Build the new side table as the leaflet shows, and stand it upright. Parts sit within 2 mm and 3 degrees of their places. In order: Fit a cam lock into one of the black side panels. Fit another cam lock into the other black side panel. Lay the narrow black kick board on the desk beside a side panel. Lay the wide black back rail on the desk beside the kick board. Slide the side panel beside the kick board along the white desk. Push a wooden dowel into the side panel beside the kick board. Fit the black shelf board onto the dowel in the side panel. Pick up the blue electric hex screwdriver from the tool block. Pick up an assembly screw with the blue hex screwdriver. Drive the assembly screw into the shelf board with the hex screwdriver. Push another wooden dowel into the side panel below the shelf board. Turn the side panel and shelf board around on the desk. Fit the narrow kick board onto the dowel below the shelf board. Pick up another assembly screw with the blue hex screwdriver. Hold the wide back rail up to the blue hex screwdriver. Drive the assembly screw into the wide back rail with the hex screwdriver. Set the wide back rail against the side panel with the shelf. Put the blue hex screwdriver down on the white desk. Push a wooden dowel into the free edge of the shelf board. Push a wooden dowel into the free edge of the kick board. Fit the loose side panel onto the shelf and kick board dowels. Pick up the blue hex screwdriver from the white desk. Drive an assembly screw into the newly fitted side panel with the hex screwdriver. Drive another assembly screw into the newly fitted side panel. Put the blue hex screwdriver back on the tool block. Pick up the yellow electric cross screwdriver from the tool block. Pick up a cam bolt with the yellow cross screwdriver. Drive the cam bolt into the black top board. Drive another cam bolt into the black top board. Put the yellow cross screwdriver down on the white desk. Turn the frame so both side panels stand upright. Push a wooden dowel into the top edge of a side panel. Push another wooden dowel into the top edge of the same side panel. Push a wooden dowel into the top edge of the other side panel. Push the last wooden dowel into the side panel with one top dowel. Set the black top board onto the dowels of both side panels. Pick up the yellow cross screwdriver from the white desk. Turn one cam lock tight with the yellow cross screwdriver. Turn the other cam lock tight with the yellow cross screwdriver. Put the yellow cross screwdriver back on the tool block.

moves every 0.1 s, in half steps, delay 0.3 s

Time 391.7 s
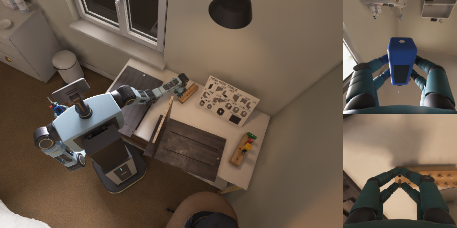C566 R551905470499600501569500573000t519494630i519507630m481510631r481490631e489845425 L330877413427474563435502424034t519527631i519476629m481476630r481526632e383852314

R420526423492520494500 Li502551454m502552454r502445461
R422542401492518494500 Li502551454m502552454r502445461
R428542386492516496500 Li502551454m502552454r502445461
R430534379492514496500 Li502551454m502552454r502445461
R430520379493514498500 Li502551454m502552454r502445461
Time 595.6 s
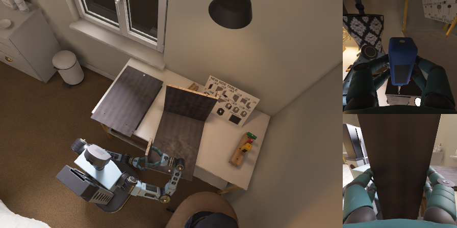C566 R494886333403499525525500597103t519441631i519560632m481560632r481441632e523941273 L491972334592473472530503595034t519527631i519477629m481476629r481527632e366985368

R497506500507508502500
hold
R498504501501506502500
R497502503496504501500
R497502503491502502500
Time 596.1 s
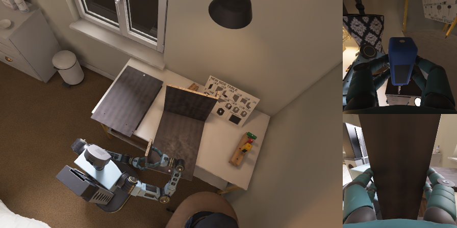C566 R494886333404498527527497596103t519441631i519560632m481560632r481440631e522942273 L491973334592474472530503595034t519527631i519477629m481476629r481527632e366985368

R497502500487500503500
R497502500488500502500
R496500498490502501500
hold
hold
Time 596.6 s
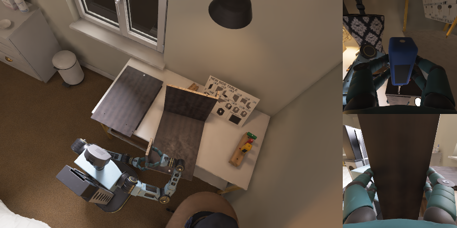C566 R494886333404497526526501596103t519441631i519560632m481560632r481441632e522943272 L491973334592473471531503595034t519527631i519477629m481476629r481527632e366985368

R497500497
hold
hold
R496500498
hold
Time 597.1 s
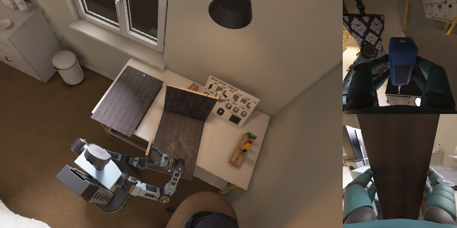C566 R494886333403498526526501597103t518441631i519560632m481561632r481441632e522942273 L491972334592473471531503595034t519527631i519477629m481476629r481527632e366985369

hold
hold
hold
R497498500497502500500
R498500501504502499500
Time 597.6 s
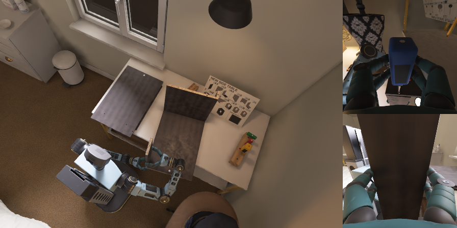C566 R494886333403498526526501597103t518441631i519560632m481561632r481441632e522942273 L491972334592473471531503595034t519527631i519477629m481476629r481527632e366985369

R498500501509502498500
R498502501510502497500
R498502501512500495500
R498504504507498496500
R498504504502496499500
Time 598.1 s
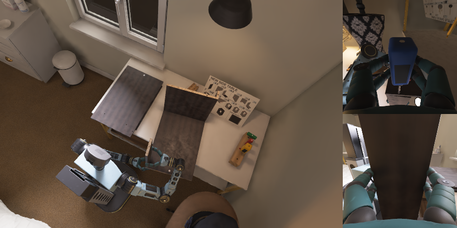C566 R494886333403498525525498597103t519441631i519560632m481560632r481441631e522943274 L491972334592473471531503595034t519527631i519476629m481476629r481527632e366985369

R498504501494498500500
R497504500490498501500
R497504500488500502500
R497504500488498502500
R497504500493496501500
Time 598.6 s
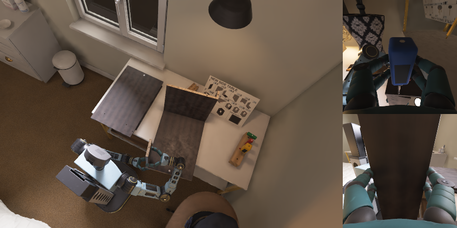C566 R494887333402499520520498598103t519441631i519560632m481560632r481440631e523942276 L491973334592474471531503595034t519527631i519477629m481476629r481527632e366985369

R497502497500496500500
R496502498504498499500
R498502501509500498500
R497498500497502500500 L499498498500500500500
hold
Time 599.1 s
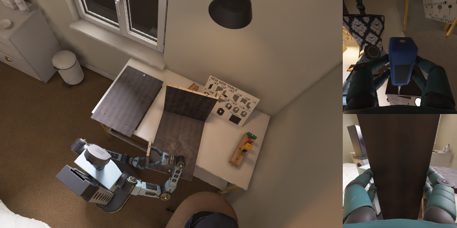C566 R494887333401498515515499599103t519441631i519560632m481560632r481441631e523942278 L490973334592473471531503595034t519527631i519477629m481476629r481527632e366985369

hold
R497498500
hold
hold
hold
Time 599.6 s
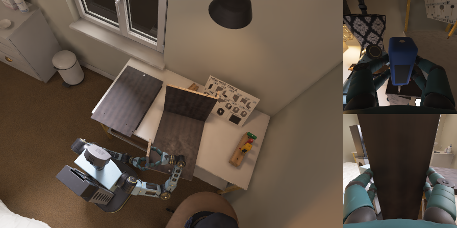C566 R494887333401498513513499599103t519441631i519560632m481560632r481441631e523943279 L490973334591473469533503594034t519527631i519477629m481476629r481527632e366985371

hold
L498498501502494499500
L498498501502492499500
hold
hold
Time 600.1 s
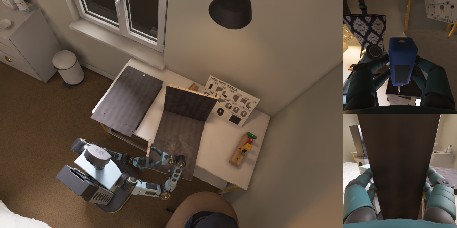C566 R494887333401498513513499599103t519441631i519560632m481560632r481441631e523943279 L490973334591473469533503594034t519527631i519477629m481476629r481527632e366985371

hold
Ri500423482m500425484r500569487 L499498498500496500500
hold
R497496500499504498500
R497496500499508498500
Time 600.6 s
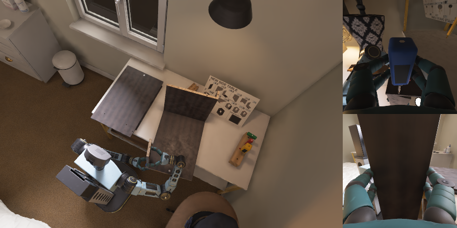C566 R494887333401498514514499599103t518441631i519560632m481560632r481441631e523943278 L491973334592473471531502595034t519527631i519476629m481476629r481527632e366985369

R496496498499512498500
R494496500497514500500
R494496500497516500500
R496496501496518498500
R497496500497520497500
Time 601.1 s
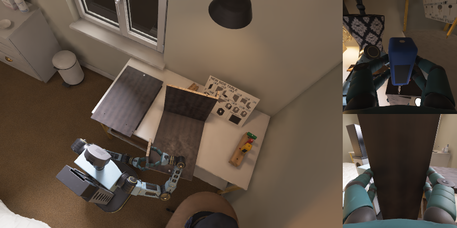C566 R494887333402498517517499598103t518441631i519560632m481560632r481441631e523943278 L491973334592473471531503595034t519527631i519476629m481476629r481527632e366985369

R497496500497520497500
R496496498499518498500
R497496500497516500500
hold
hold
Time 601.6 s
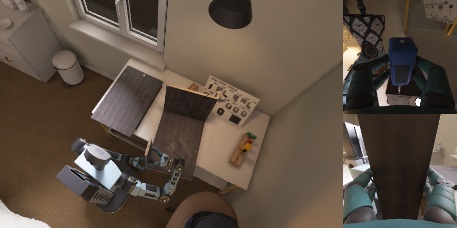C566 R494887333404500527527500596103t518441631i519560632m481560632r481441631e522943274 L491973334592473470532503595034t519527631i519476629m481476629r481527632e366985370

R497496500
Re498498488
hold
hold
hold
hold
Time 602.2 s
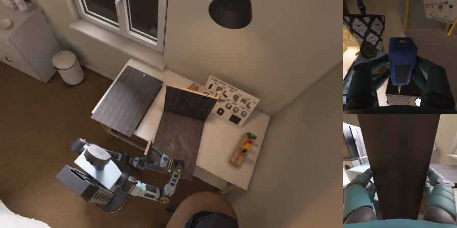C566 R494887333405500530530501595103t518441631i519560632m481560632r481441631e521943272 L491973334592474470532503595034t519527631i519476629m481476629r481527632e366985370

hold
hold
hold
hold
hold
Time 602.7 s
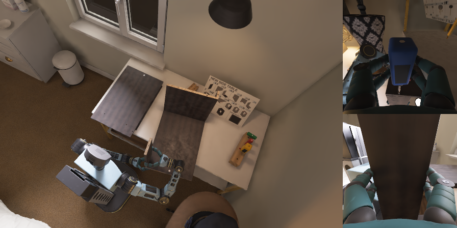C566 R494887333405500530530501595103t518441631i519560632m481560632r481441631e521943271 L491973334592474470532503595034t519527631i519476629m481476629r481527632e366985370

R497500500
R497504500
R497508500
R497510500
R497512500
R498512501
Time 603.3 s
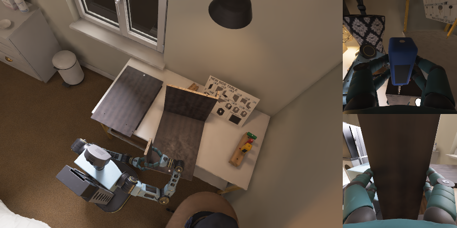C566 R494888333405500530530500595103t519441631i519560632m481560632r481441631e521943271 L491973334592474470532503595034t519527631i519476629m481476629r481527632e366985369

R498508501
L500488500
Rt499552495i500424482m500424482r500575482
R497506503
hold
hold
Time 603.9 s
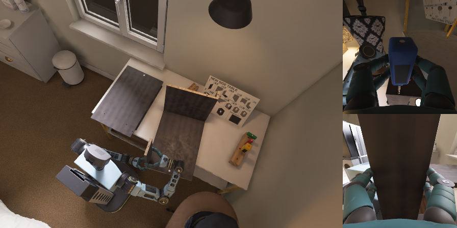C566 R494888333405500530530500595103t519441631i519560632m481560632r481441631e521944271 L490974334592474470532503595034t519527631i519476629m481476629r481527632e366985370

hold
hold
L500486500
R497504500
hold
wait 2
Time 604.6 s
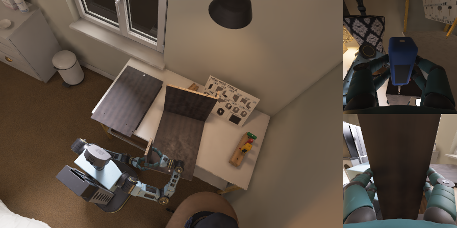C566 R494888333405499531531500595103t519441631i519560632m481560632r481441631e521944271 L490974334592474470532502595034t519527631i519476629m481476629r481527632e366985369

R497504503
hold
hold
hold
L500490497
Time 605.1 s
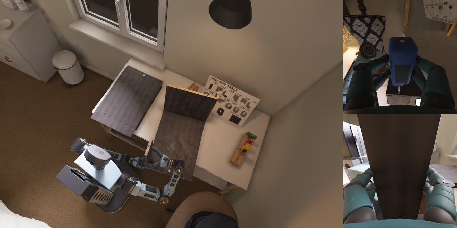C566 R494888333405499530530500595103t519441631i519560632m481560632r481441631e521944271 L490973334592474470532502595034t519527631i519476629m481476629r481527632e366985370

hold
L500490500
R497504500 L500490500
L500490500
R497506500
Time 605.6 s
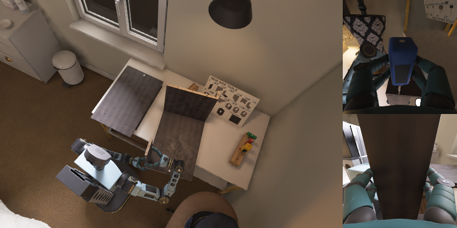C566 R494888333405500530530500595103t519441631i519560632m481560632r481441631e521944271 L490973334591474469532503595034t519527631i519476629m481476629r481527632e366985370

hold
hold
hold
hold
hold
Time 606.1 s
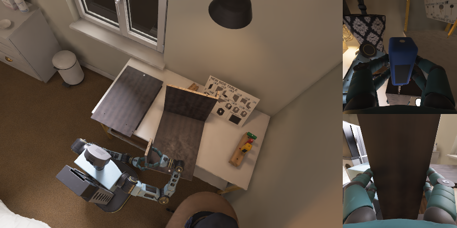C566 R494888333404500530530500596103t519441631i519560632m481560632r481441631e521944271 L490972334591474469533503594034t519527631i519476629m481476629r481527632e366985371

hold
L499492498
L499488498
L500486500
L500484500
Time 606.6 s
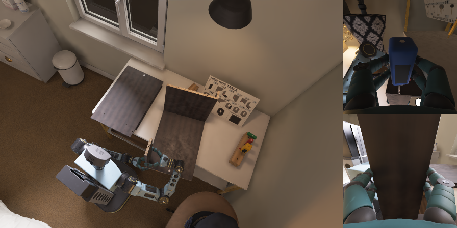C566 R494888333404500530530500596103t519441631i519560632m481560632r481441631e521944271 L490972334591473469533503594034t519527631i519476629m481476629r481527632e366985371

L500482500
hold
hold
hold
R497506503
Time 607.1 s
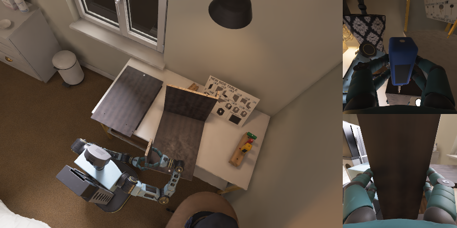C566 R494888333404499530530500596103t519441631i519560632m481560632r481441631e521944271 L490971334592474469533503594034t519527631i519477629m481476629r481527632e366985371

R497504503
hold
hold
hold
hold
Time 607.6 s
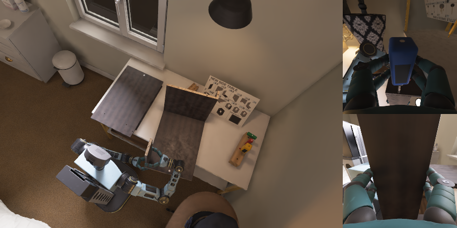C566 R494888333404499529529500596103t519441631i519560632m481560632r481441631e521944272 L490971334591474469533503594034t519527631i519476629m481477629r481527632e366985371

hold
hold
L500490497
L500488497
R498506501
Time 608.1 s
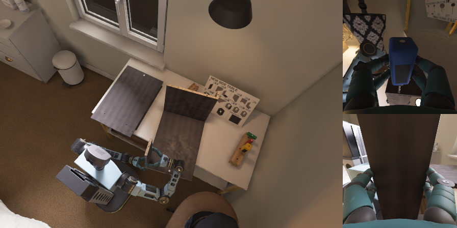C566 R494888333404500529529500596103t519441631i519560632m481560632r481441631e521944272 L490970334591474469533503594034t519527631i519476629m481477629r481527632e366985372

L500488500
hold
L500486500
hold
hold
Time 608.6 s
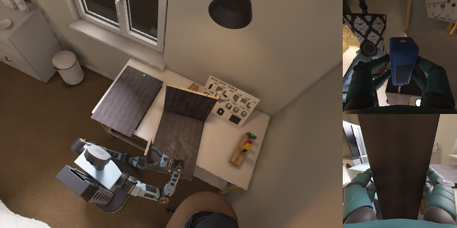C566 R494888333404500529529500596103t519441631i519560632m481560632r481441631e521944272 L490970334591474468534503594034t519527631i519477629m481477629r481528632e366985372

R498504501
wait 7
R498502501
R498500501
R497498503
hold
hold
hold
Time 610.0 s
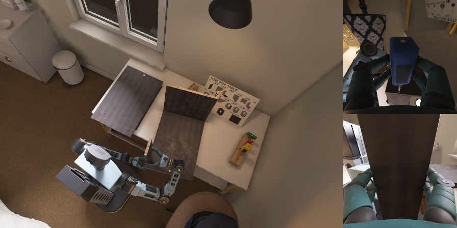C566 R494888333404500528528500596103t519441631i519560632m481560632r481441631e521944272 L490970334591474468534502594034t519528631i519477628m481477629r481528632e366985372

L500490500499504498500
L501492502499516498500
L503496503499516498500
L501498502
L500504500
R500500500 L500508500
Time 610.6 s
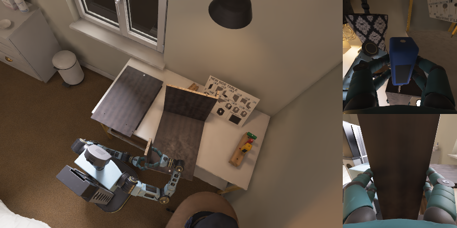C566 R494888333404500528528500596103t518441631i519560632m481560632r481441631e521944272 L490970334590474464538503592034t519527631i519477629m481477629r481527632e368983376

L500520500
L500532500
L498546501
L498542501
L497530500t500459477m500553459r500445456
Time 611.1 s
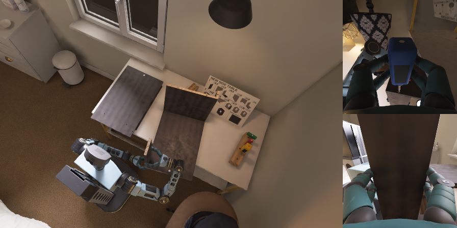C566 R494888333404500529529500596103t518441631i519560632m481560632r481441631e521944272 L490971334588473460542503591034t519526630i519476629m481476630r481526632e370982379

hold
L499504498500502500500
hold
hold
hold
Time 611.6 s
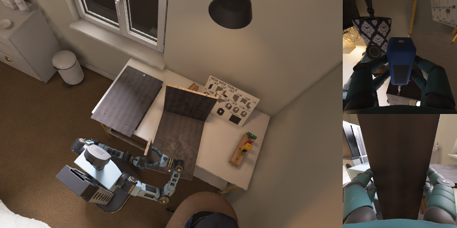C566 R494888333404500529529500596103t518441631i519560632m481560632r481441631e521944272 L490978334588473461541503591034t519526630i519475630m481475630r481526631e369983377

hold
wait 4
L485508504
L466518510
L439520517
L419510521
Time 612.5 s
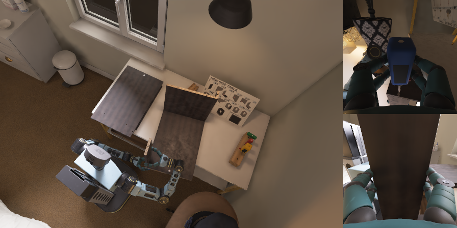C566 R494888333404500529529500596103t518441631i519560632m481560632r481441631e521944272 L490978334588473460542503591034t519526630i519475630m481475630r481526631e370983378

L416502521
L427498519
L452498511
hold
hold
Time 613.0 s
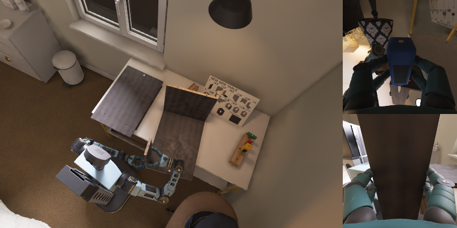C566 R494888333404500529529500596103t518441631i519560632m481560632r481441631e521944272 L477981338588474460542503591034t519526630i519475630m481475630r481526631e358982380

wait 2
Rt500527502i500458501m500458501r500541501
Rt500501500i500499500m500501500r500501500
Rt500498500i500502500m500502500r500498500
Rt500497500i500504500m500504500r500497500 Li500553459m500553458r500445457
Rt500490498i500510497m500510496r500491498
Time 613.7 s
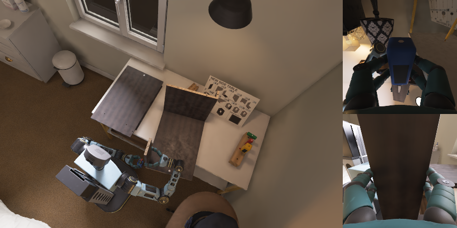C566 R494888333404500529529500596103t518441631i519560632m481560632r481441631e521944272 L473981339588473460542503591034t519526630i519475630m481475630r481526631e353981382

R496500501500504500500t500486496i500513494m500513494r500487495
Rt500491496i500508496m500507496r500491496
Rt500497498i500503498r500496498
R499498498t500501500
R505498496
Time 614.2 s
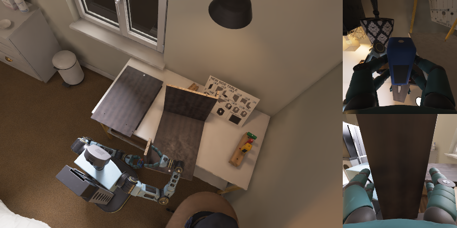C566 R494889333405500532532501595112t518429628i519570629m481570629r481431629e521944271 L473981339588473460542503591034t519526630i519475630m481475630r481526631e353981382

R515498496
R526500491
R539500488
R548498483
R553498482
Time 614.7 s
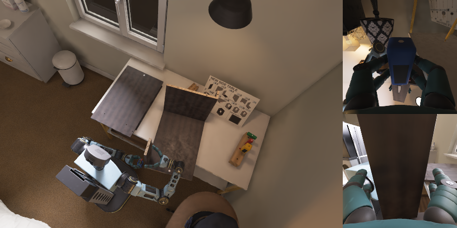C566 R495889333405500533533501595112t518427627i519573627m481573627r481427627e521944271 L473981339588473460542503591034t519526630i519475630m481475630r481526631e353981382

R553498482e507480499
R541498487
R524498491
hold
hold
